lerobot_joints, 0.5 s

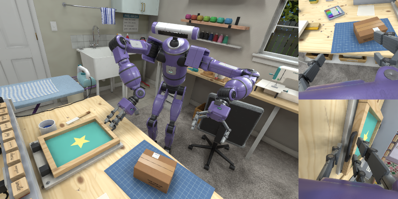R joints 129 46 -130 105 -144 70 48, 715 -154 26, 75 -32 -58, 53 -23 82, 37. L joints 44 89 -18 106 -117 35 34, 707 362 153, 80 -19 -57, -18 -98 7, 128. Torso joints 403. Camera 1321 286 627, -82 -30 -50, -39 92 9
{"right_j1.pos": 128.8, "right_j2.pos": 45.9, "right_j3.pos": -129.9, "right_j4.pos": 104.5, "right_j5.pos": -143.6, "right_j6.pos": 69.6, "right_j7.pos": 48.3, "right_grip.pos": 29, "left_j1.pos": 44.1, "left_j2.pos": 89.1, "left_j3.pos": -17.6, "left_j4.pos": 106.0, "left_j5.pos": -116.6, "left_j6.pos": 34.7, "left_j7.pos": 33.6, "left_grip.pos": 100, "t1.pos": 403.4}

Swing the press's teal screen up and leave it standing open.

{"right_j1.pos": 128.9, "right_j2.pos": 45.9, "right_j3.pos": -129.9, "right_j4.pos": 104.6, "right_j5.pos": -143.6, "right_j6.pos": 69.6, "right_j7.pos": 48.3, "right_grip.pos": 1, "left_j1.pos": 44.0, "left_j2.pos": 89.2, "left_j3.pos": -17.5, "left_j4.pos": 106.0, "left_j5.pos": -116.7, "left_j6.pos": 34.7, "left_j7.pos": 33.6, "left_grip.pos": 100, "t1.pos": 403.4}
